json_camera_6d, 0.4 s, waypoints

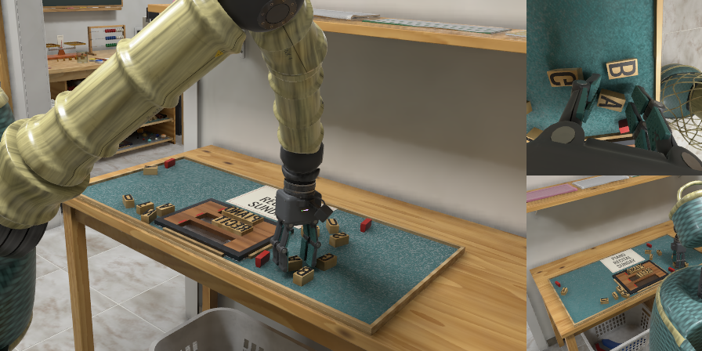R 65 170 1187, -5 94 33, -91 10 -41, 52. Camera 601, 4 -94 -34
{"arm": {"position": [0.065, 0.170, 1.187], "rotation": [0.417, 0.319, -0.851, -0.908, 0.098, -0.408], "gripper": 0.052}}

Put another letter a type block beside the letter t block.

{"arm": {"position": [0.065, 0.170, 1.187], "rotation": [0.417, 0.320, -0.851, -0.908, 0.099, -0.407], "gripper": 0.031}}
